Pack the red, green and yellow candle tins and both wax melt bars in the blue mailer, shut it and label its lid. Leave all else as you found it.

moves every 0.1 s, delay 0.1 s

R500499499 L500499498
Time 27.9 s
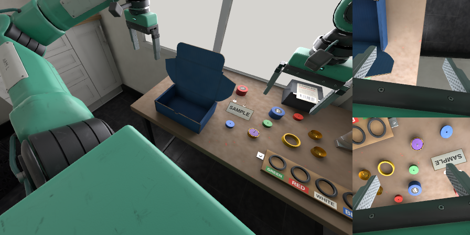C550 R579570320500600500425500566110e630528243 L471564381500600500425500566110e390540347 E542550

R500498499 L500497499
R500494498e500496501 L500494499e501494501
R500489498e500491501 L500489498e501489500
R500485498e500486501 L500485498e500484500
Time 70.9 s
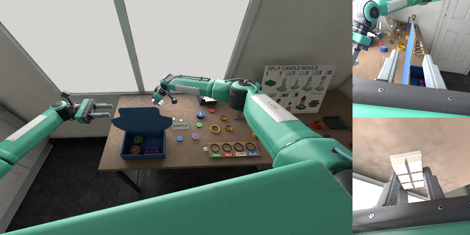C552 R470662407460588525448501415039e566588342 L425620351600499503503500400040e357602259 E488552

R543492465499493501500e553495491
R542494464500493500500
R541495463500493500500
R539495459499492500500
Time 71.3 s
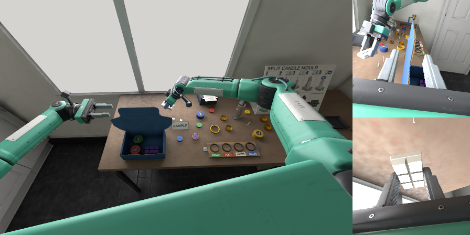C552 R487657393457588521457501410039e590584338 L425620351600499503503500400040e357602259 E488552

R534496456499492500500
R529496452499492500500e536494483
R524497449500492500500e531493484
R517498447500493500500e526495485
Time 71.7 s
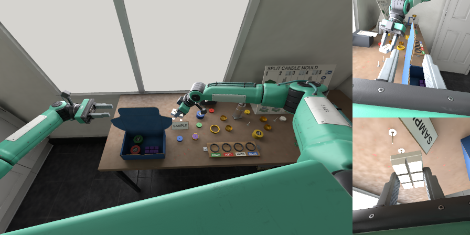C552 R502655375455588516467500406039e609582330 L425620351600499503503500400040e357602259 E488552

R510499445499493500500
R502499445499492500500
R496499445500492500500
R485499448500492500500
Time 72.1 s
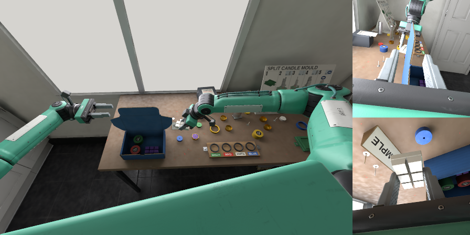C552 R506655352454588511477500403039e618581324 L425620352600499503503500400040e357602259 E488552

R475498453499491500500
R463498465499491500500e468508519
R454497477500492500500
R448496488500492500500
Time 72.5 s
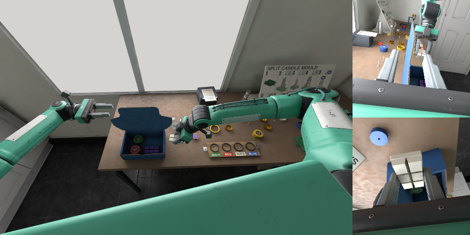C552 R496655333453588505490500401039e612585328 L425620352600500503503500400040e357602259 E488552

R448497494500493500500
R451501498500494500500
R456507499500494500500
R472518499
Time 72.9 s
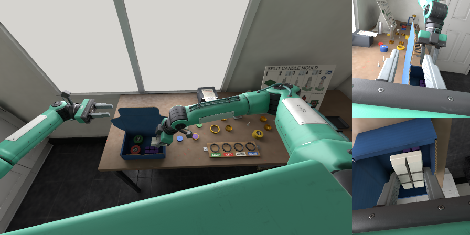C552 R474654330453589499500499400039e591589336 L425620352600499503503500400040e357602259 E488552

R489528499501499501500e486515498
R499530499e494514496
R502526499
R502520499500500500500
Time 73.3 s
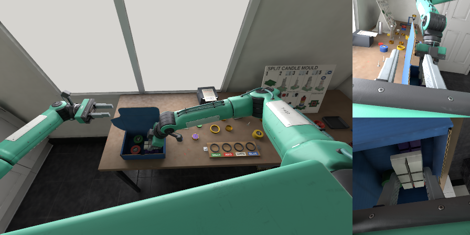C552 R466664330453588498504500400039e582594337 L425620351600499503503500400040e357602259 E488552

R501512499
R501505500
hold
hold
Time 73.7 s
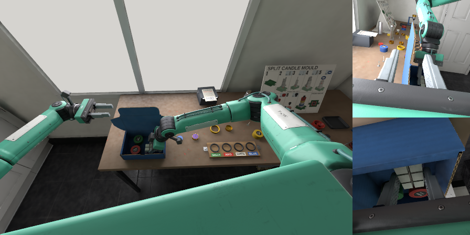C552 R466671330453588498504500400039e581598336 L425620352600499503503500400040e357602259 E488552

hold
R501499499500500500510
R501499499500500500509
hold
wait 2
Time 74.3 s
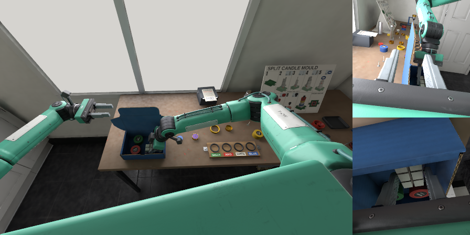C552 R466671330453588498504500400048e581598336 L425620352600499503503500400040e357602259 E488552

hold
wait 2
R501494499
R501486499
R506476499500502500500
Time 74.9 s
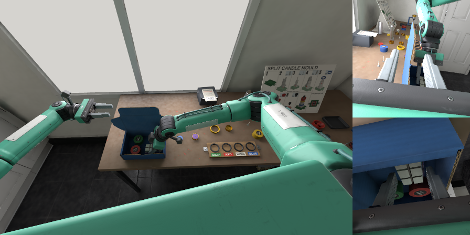C552 R466669330453588498504500400048e582597336 L425620352600499503503500400040e357602259 E488552

R516468498500505500500
R528469497499509500503
R540481495499514499500
R548491496499518499504e543495485
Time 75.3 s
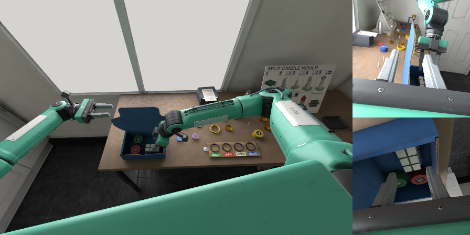C552 R474657329453588502494499400051e589592336 L425620351600499503503500400040e357602259 E488552

R553496497499519499500
R553497500498518499500
R551499503498518499500
R548500505499518499504
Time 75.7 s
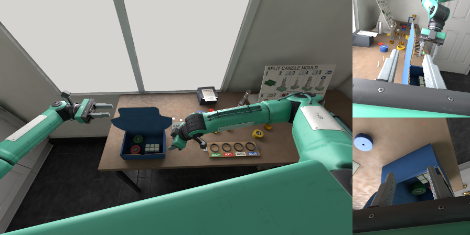C552 R496656329457589513467497406052e609591327 L425620352600499503503500400040e357602259 E488552

R548501507499519498500
R549501508499519499500e535488474
R552502510499519499500
R554502511499519499504
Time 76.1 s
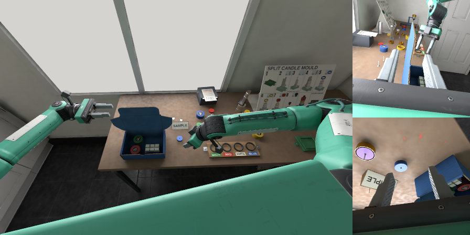C552 R517656332463590523441497419056e626587316 L425620352600499503503500400040e357602259 E488552

R555501511499518499500
R555501509499517499500
R554501509499517499500
R550502508498518498504
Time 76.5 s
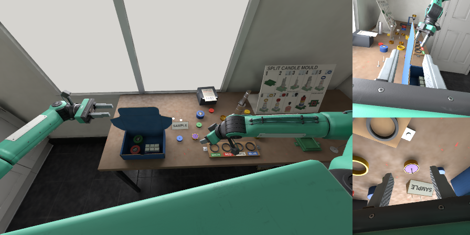C552 R541657337471591530422496438060e641580301 L425620352600499503503500400040e357602259 E488552

R546501507498518498500
R545501507499519499500
R547501507499519499500
R549501507499519499503
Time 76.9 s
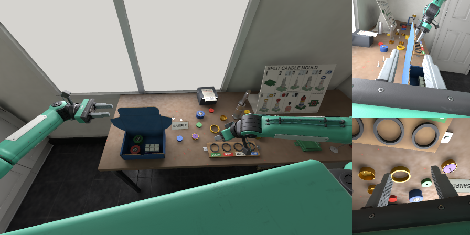C552 R561658341482592534408496461064e650573288 L425620352600499503503500400040e357602259 E488552

R549500506499519498500
R550500506499519498500
R551501507499519499500
R552501506499519499504
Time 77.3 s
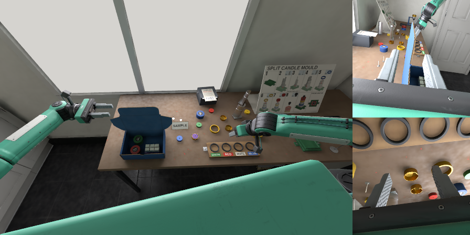C552 R583658344494593536401498489067e655565278 L425620352600500503503500400040e357602260 E488552

R552500506499519499500
R551500506499519499500
R549500505499518498500
R541500504499515498503
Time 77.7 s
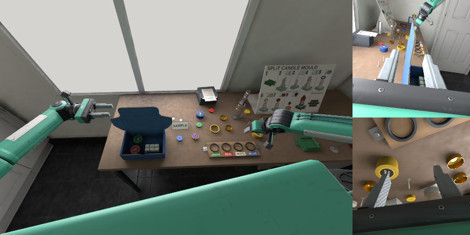C552 R606659347505594535402499518071e657559270 L425620352600500503503500400040e357602260 E488552

R528500503499510499500
R517499501500506500500
R507499500
hold
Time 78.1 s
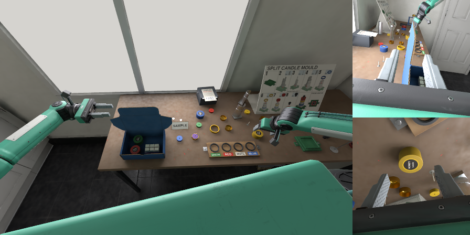C552 R617659348510594533405500531074e658556267 L425620352600500503503500400040e357602260 E488552

hold
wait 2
R498499499
R497499499
hold
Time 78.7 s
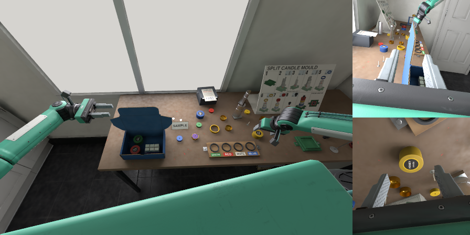C552 R616659348510594533405500531074e658556267 L425620352600500503503500400040e357602260 E488552

hold
hold
R501504501
R503511503
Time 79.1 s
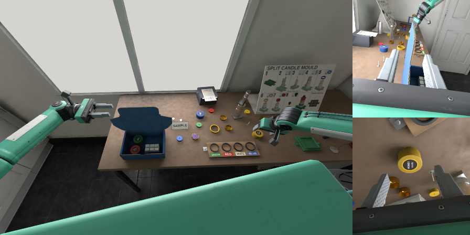C552 R616659348510594533405500531074e658557268 L425620352600500503503500400040e357602260 E488552

R504520506499501499500
R505525508
R504524508
R503519506
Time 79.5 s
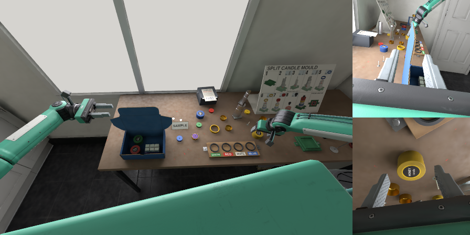C552 R618669351511594532405501532074e656561272 L425620352600500503503500400040e357602260 E488552

R502513504
R501509502
R501507502
R500504501
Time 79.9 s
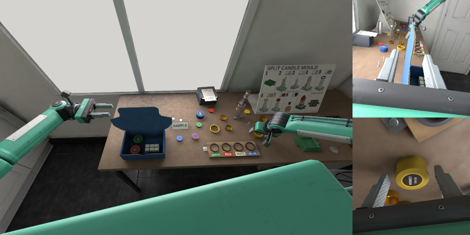C552 R619675354511594532405501532074e655565276 L425620352600500503503500400040e357602260 E488552

R500501500
hold
R500499499500500500469
hold
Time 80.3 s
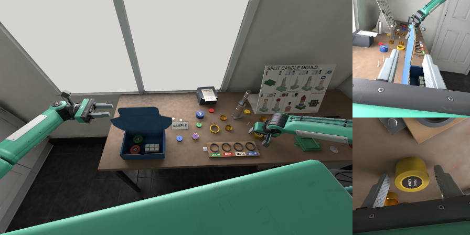C552 R619676354511594532405501532074e655566277 L425620352600500503503500400040e357602260 E488552

hold
hold
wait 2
R499499499501500500492
hold
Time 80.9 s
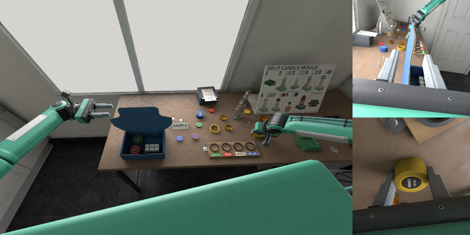C552 R619676354511594532405501532050e655566277 L425620352600500503503500400040e357602260 E488552

hold
R500499499
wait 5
R501499499
hold
hold
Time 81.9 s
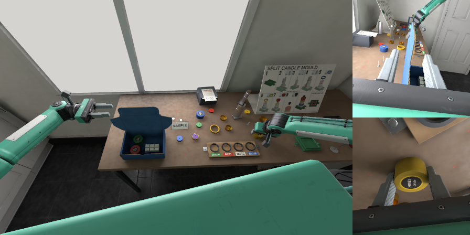C552 R619676354511594532405500532050e655566276 L425620352600500503503500400040e357602260 E488552

hold
R499490499
R498479499
R490467498500499500500
R479461497
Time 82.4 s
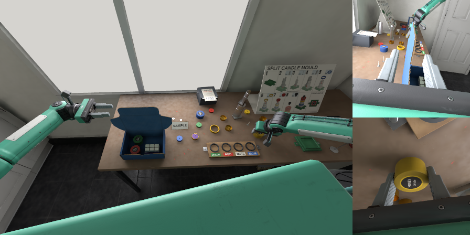C552 R619672354511594532405500532050e655564275 L425620352600500503503500400040e356602259 E488552

R464469496500498500500
R451483494500496500500
R445494494500496500500
R444498494500496500500
